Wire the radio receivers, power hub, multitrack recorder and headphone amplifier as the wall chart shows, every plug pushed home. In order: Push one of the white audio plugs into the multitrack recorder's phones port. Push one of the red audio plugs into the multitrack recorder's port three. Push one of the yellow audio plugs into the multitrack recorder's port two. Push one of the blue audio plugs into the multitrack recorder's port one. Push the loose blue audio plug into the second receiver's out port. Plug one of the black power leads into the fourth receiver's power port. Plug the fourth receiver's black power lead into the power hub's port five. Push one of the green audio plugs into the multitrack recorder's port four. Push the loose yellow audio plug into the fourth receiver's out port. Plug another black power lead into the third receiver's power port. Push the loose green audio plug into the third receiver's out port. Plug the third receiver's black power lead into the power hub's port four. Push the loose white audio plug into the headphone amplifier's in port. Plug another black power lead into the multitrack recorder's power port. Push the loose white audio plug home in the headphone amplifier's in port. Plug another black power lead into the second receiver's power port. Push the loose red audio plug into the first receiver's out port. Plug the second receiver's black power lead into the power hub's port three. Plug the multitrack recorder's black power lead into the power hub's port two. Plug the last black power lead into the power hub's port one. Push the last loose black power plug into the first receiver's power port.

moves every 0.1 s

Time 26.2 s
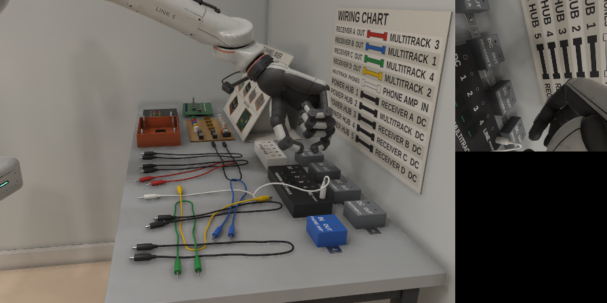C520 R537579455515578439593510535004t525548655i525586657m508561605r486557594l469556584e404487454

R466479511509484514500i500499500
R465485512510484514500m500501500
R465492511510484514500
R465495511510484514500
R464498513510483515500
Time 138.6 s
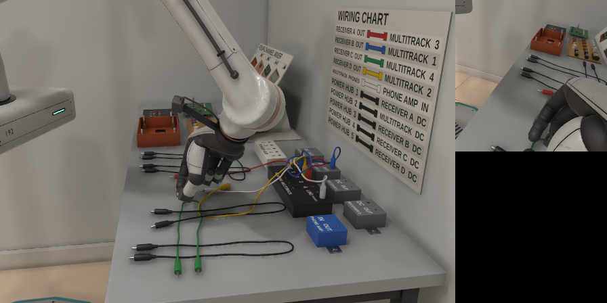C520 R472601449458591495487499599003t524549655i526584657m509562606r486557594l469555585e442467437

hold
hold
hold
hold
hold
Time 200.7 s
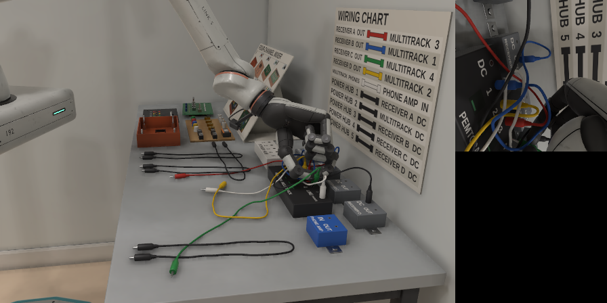C520 R544597458522570432595500530000t524553655i526578657m509564589r486561579l468559572e441464475

R500500502
R499500503
R498500504t501509496i501491495
R497499504t501508496i501492495
R497499504t501509496i502491495
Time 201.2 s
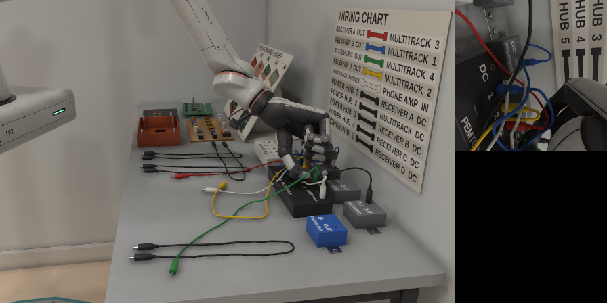C520 R544597459522570432596499530000t524553655i526579657m509564589r486561579l468559572e441464476

R497499505t502511495i502490494
R497499505t502512494i502488493
R497500506t503514493i503487492
R497501505t503515492i503485491
R497502503t503516492i503484491
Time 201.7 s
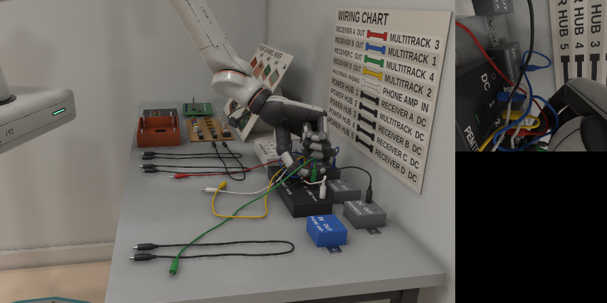C520 R544597462522570432595499530000t523554655i526579657m509564589r486561579l468559572e440464477

hold
hold
hold
hold
hold
R497502500t505523487i505477485m500500501r499500501l501500501
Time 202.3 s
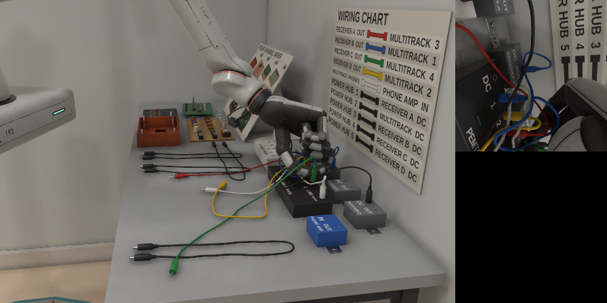C520 R544597462522570432595499530000t523554655i526579658m509564589r486561579l468559572e440464477

R497503500t506530482i507472480
R497508500t506530481i507471479
R496512500r500500499
R495513499t507530481i507470479m500500499
R494511499
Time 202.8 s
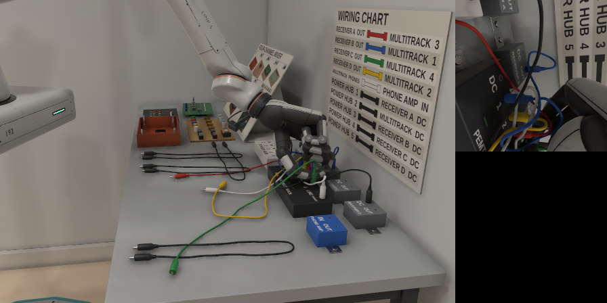C520 R544599462522570432596499530000t522555655i526579658m509564589r486561580l469559573e441466478

R494512499
R495512500
R495508500
hold
hold
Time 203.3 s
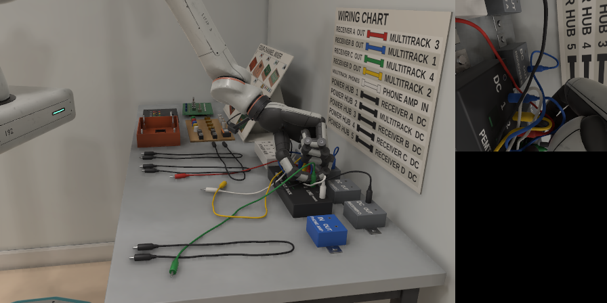C520 R544600462522570432596498529000t522555655i526580658m509564589r486561579l469559573e442467478

hold
R497504500
R498499500
R499496500
R499494500
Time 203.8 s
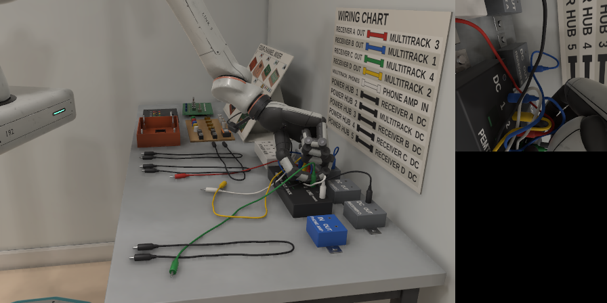C520 R544600462522570432595499530000t522555655i526579658m509564589r486561579l469559573e442466477

hold
hold
R499495501t506531480i507469477
hold
R499496501
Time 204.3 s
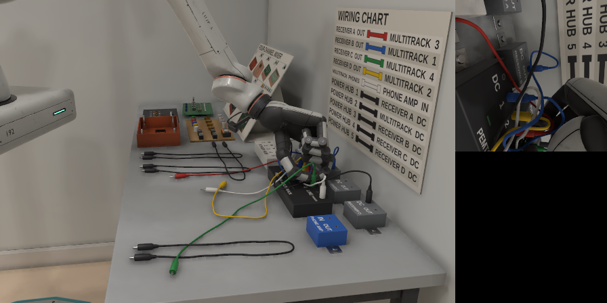C520 R544600462521570432595500530000t523555656i526580659m509564589r486561579l469559573e441466477

R498502500
R497508499
R496509499
hold
R498506499t505522486i505476484m500499504r500499502l501499502
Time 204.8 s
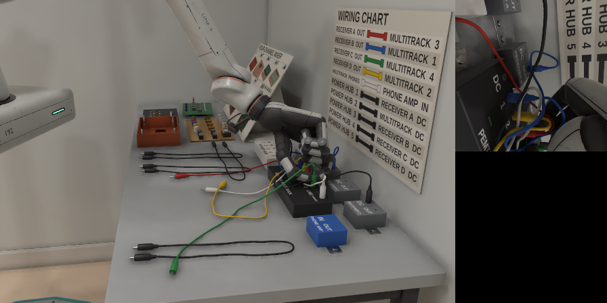C520 R544600462522570432596498530000t522555655i526580659m509564589r486561579l469559573e442467478

R499504499t503506495i502492493m500497510r500499506l501499505
Rt502495499i500504497m499500511r500495510l502496508
R498503500t502493500i499506498m499500514r500497511l501498509
R498497501t502493501i499506500m499501510
R497489502500500500500t501494501i499505501m500500508r500500503l500500504
